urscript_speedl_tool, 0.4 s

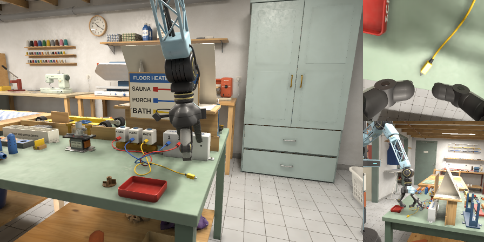R 27 252 690, 10 99 2, 11 -3 99, 23, tips 0 -24 158, 30 124 157, 0 22 160, -30 125 157. Camera 334, 0 20 98, 100 -1 0

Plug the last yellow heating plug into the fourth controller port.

speedl(in_tool([0.004, 0.024, 0.055, 0.13, -0.20, 1.04]), a=5)
rq_move(217)
set_thumb([0.000, 0.000, 0.000])
set_index([0.000, 0.000, 0.000])
set_middle([0.000, 0.000, 0.000])
set_ring([0.000, 0.000, 0.000])
